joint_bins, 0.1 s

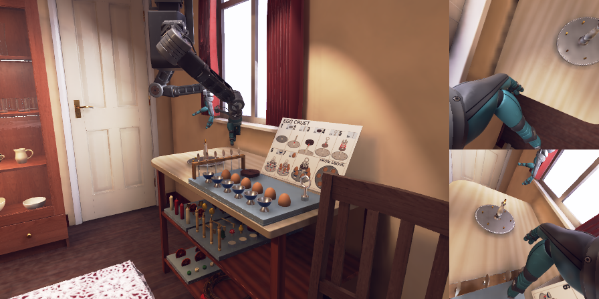R joints 1 76 -46 112 99 -37 -76, 297 -297 166, -1 0 -100, 12 99 0, 96, tips 15 -12 123, 24 106 124, 6 106 125, -10 40 66. L joints -39 19 -7 138 9 -104 12, 143 241 203, -70 11 -71, -71 5 70, 96, tips 15 12 123, 21 -106 124, 4 -106 125, -13 -107 122. Torso joints 634. Base. Camera 163 -1738 436, 6 98 -21, 100 -7 -1

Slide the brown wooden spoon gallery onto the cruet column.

135 123 131 113 133 107 107 255 128 128 128 128 128 128 128 128 128 128 128 128 128 128 128 128 128 128 128 255 128 128 128 128 128 128 128 128 128 128 128 128 128 128 128 128
